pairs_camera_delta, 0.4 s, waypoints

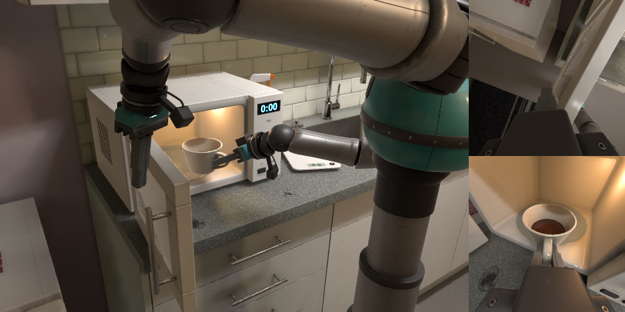R -43 15 1108, -70 26 66, 59 -31 75, 14. L -163 40 664, -17 85 49, 52 -35 78, 0. Camera 573, 0 -92 -40

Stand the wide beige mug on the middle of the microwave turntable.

R: position x=-63 y=-22 z=+47 rotation rx=+0.4 ry=-0.3 rz=+0.7 grip=-14 | L: position x=+0 y=+0 z=+0
